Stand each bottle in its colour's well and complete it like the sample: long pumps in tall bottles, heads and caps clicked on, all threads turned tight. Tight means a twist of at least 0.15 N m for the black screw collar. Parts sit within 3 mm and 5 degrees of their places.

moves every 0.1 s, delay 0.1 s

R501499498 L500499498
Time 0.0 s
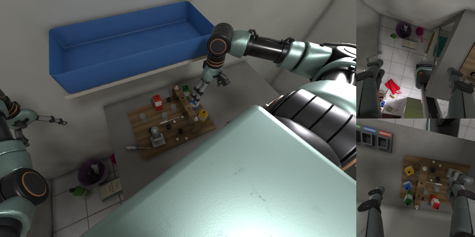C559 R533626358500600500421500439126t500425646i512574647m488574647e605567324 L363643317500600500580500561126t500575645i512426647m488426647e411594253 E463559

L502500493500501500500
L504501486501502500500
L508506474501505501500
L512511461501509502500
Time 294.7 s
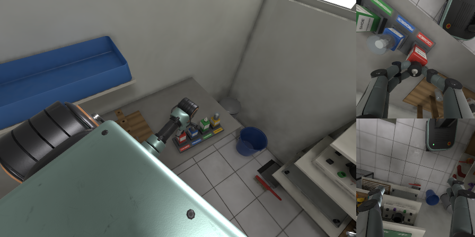C555 R630628230500600500423500564126t500425646i512574647m488574647e613570152 L505682355490599511453505412020t500519645i512482646m488482646e460630288 E540555

hold
hold
hold
hold
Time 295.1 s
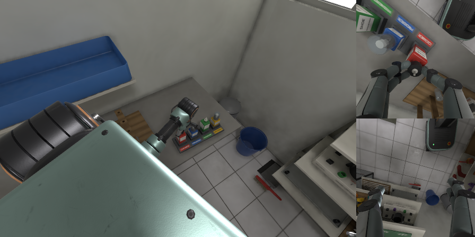C555 R630628230500600500423500564126t500425646i512574647m488574647e613570152 L505682355490599510453505412020t500519645i512482646m488482646e460630288 E540555

L499500499499520500500t500485494i500513495m500512495
L498500499499540500500
L497500500500550500500
L496500500500549500500
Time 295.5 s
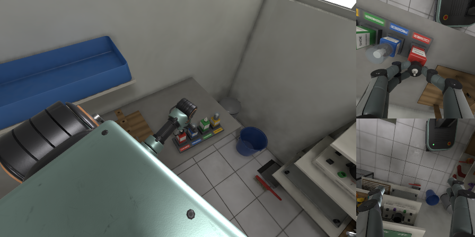C555 R630628230500600500423500564126t500425646i512574647m488574647e613570152 L505682355494599513425504434020t500519645i512482646m488482645e458630287 E540555

L496500500500549500500
L497500500500550499500
L497500501499549499500
L497500501499549500500
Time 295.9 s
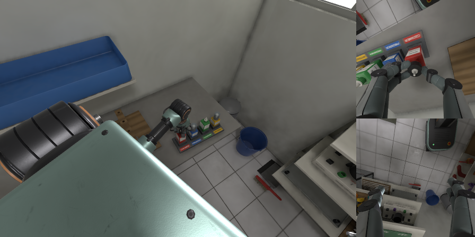C555 R630628230500600500423500564126t500425646i512574647m488574647e613570152 L504682355503599514401504490020t500519645i512482646m488482645e451630287 E540555

L498500501500549500500
L498500501500549500500
L498500501500549500500
L498500502500549499500
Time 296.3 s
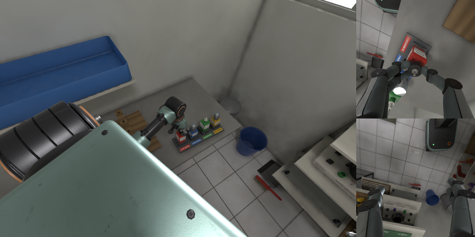C555 R630627230500600500423500564126t500425646i512574647m488574647e613570152 L504682356511599508418504557020t500519645i512482646m488482645e446628291 E540555

L498500502500550499500
L499500502500549500500
L500500502500549500500
L500500501500549500500
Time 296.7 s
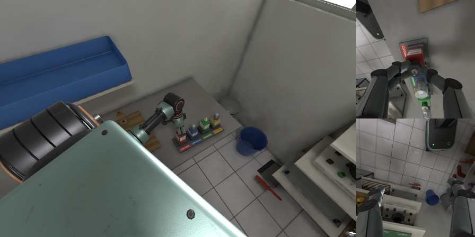C555 R630627230500600500423500564126t500425646i512574647m488574647e613570152 L504682356514599499475505597020t500519645i512482646m488482645e445627296 E540555

L500500501500550500500
L500500501500547500500
L500500500500530500500
L499500500
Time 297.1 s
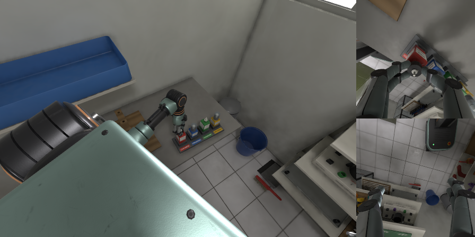C555 R630628230500600500423500564126t500425646i512574647m488574647e613570152 L505682357509599489548505588020t500519645i512482646m488482645e449626300 E540555

L498500500500502500500
L498500500
hold
Lt500488496i500510497m500509498
L499500500500501500500t500496499i500503499m500503499
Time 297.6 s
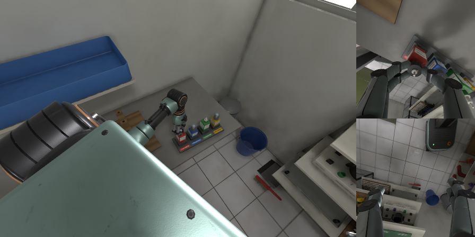C555 R630628230500600500423500564126t500425646i512574647m488574647e613570152 L505682357509599489552505585020t500519645i512482646m488482645e450626301 E540555

Lt500501500i500499500m500499500
Lt500502500i500498500m500498500
L499500500500496500500t500503500i500497500m500497500
L498500499500479500500t500504500i500496500m500496500
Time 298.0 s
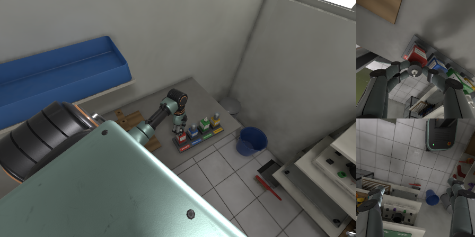C555 R630628230500600500423500564126t500425646i512574647m488574647e613570152 L505682357509599489552505585024t500521645i512480647m488480646e450626301 E540555

L498499499501460500500
L498499498501451501500
L498499498501449501500i500498500
L499499498500448501500
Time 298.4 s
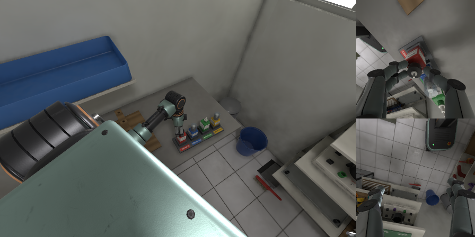C555 R630627230500600500423500564126t500425646i512574647m488574647e613570152 L504682356512599495499505600031t500525645i512477647m488476646e447627298 E540555

L499499498500448501500
L500499498500448501500t500501500
L499500498499449501500m500499501
L499500498499450501500
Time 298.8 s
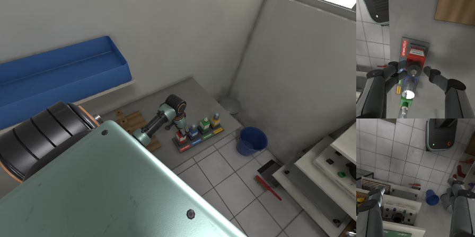C555 R630627230500600500423500564126t500425646i512574647m488574647e613570152 L504682356511599504432504573033t500525645i512475647m488476646e446628294 E540555

L499499499499448501500
L500499499499449501500
L500499499499448501500
L500499499499449500500
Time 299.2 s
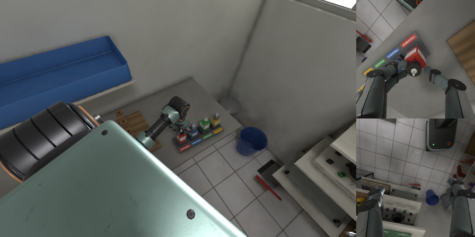C555 R630627230500600500423500564126t500425646i512574647m488574647e613570152 L504682356504600508400503508034t500526645i512475647m488475647e450629291 E540555

L500499499499448500500
L500499499499449500500
L500500500499449500500
L499500500499449499500
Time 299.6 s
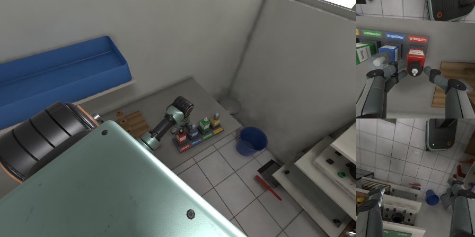C555 R630627230500600500423500564126t500425646i512574647m488574647e613570152 L505682355498600507420503440034t500526645i512475647m488475647e454630290 E540555

L500499500499448499500
L500499500499449499500
L500499500499450499500
L499499500499448498500
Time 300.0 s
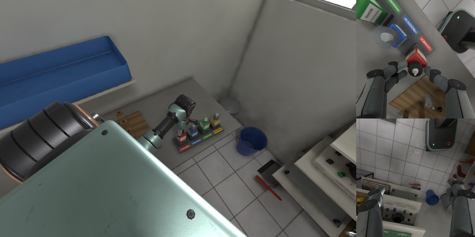C555 R630628230500600500423500564126t500425646i512574647m488574647e613570152 L505682355495600503482502402034t500526645i512475647m488475647e457629292 E540555

L499499501500449498500
L499500501500449499500
L499499500500448499500
L499499500501448499500
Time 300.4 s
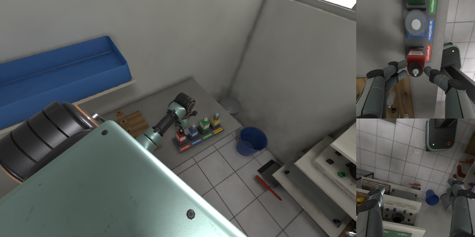C555 R630627230500600500423500564126t500425646i512574647m488574647e613570152 L505682356496600499545501411034t500526645i512475647m488475647e457629295 E540555

L499499500501449499500
L499500500501449499500
L499500500501449499500
L498499500501449499500
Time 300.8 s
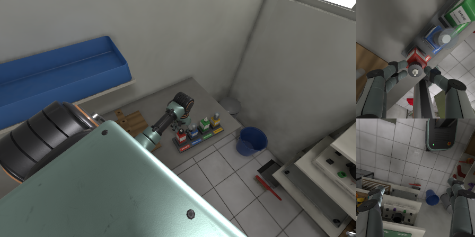C555 R630628230500600500423500564126t500425646i512574647m488574647e613570152 L505682356498600498596501473034t500526645i512475647m488475647e456628295 E540555

L498499501501449499500
L498499501501448500500
L499499500501451500500
L499499500501468500500
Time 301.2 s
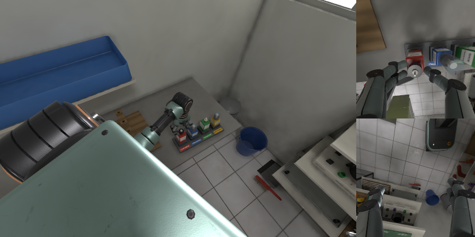C555 R630627230500600500423500564126t500425646i512574647m488574647e613570152 L505682356500600499589500545034t500526645i512475647m488475647e455628295 E540555

hold
hold
hold
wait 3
L499500500
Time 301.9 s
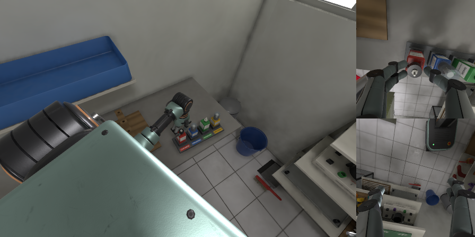C555 R630627230500600500423500564126t500425646i512574647m488574647e613570152 L505682356500600500580500560034t500526645i512475647m488475647e454628295 E540555

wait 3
Lt500492500i500509500m500509500
Lt500498500i500502500m500502500
Lt500493498i500506498m500506498
Lt500499500i500506500m500501500
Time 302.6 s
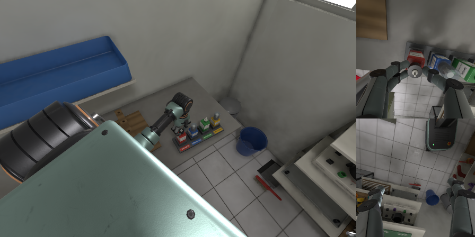C555 R630628230500600500423500564126t500425646i512574647m488574647e613570152 L505682356500600500580500560025t500522646i512480647m488479647e454628295 E540555

Lt500501500i500504500
Lt500500501i500499500m500501500
Lt500492497i500503498m500506498
Lt500486495i500507497m500509496
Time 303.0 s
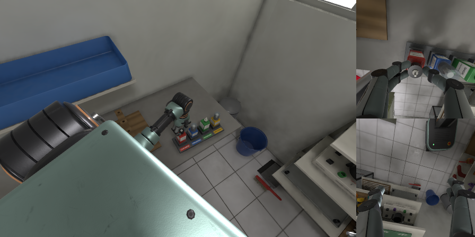C555 R630627230500600500423500564126t500425646i512574647m488574647e613570152 L505682356500600500580500560024t500522646i512482646m488480647e455628295 E540555

L499499499500510500500t500488496m500509497
L499498499500530500500i500508497m500510497
L499498498500545500500t500489496
L499499498500550500500
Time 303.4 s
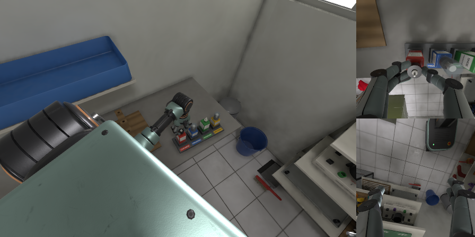C555 R630627230500600500423500564126t500425646i512574647m488574647e613570152 L505682356500600500593500536021t500519645i512483646m488480646e455628295 E540555

L499500498500550500500i500508498
L499500499500551500500t500487495i500509497m500511496
L498499499500552500500t500486495i500510497m500512496
L498499499500552499500
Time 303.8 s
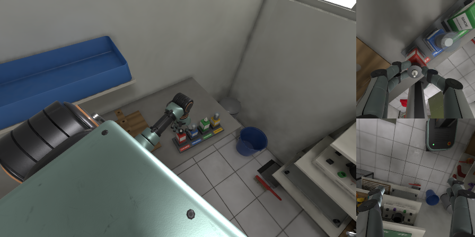C555 R630628230500600500423500564126t500425646i512574647m488574647e613570152 L505682356499600500594501465020t500519645i512483646m488481646e455629294 E540555

L498499499500550499500t500485494i500512496m500513496
L498500499500551500500
L498500499500552500500
L498500499500552500500
